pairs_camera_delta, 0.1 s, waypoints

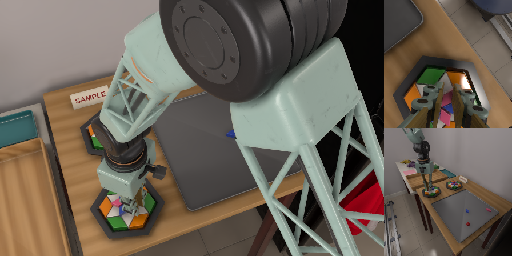R -148 198 1034, -4 59 81, -39 73 -55, 17. Camera 1026, 4 -59 -81

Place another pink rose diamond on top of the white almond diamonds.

position x=-2 y=+6 z=+8 rotation rx=+0.1 ry=-0.1 rz=+0.1 grip=-1
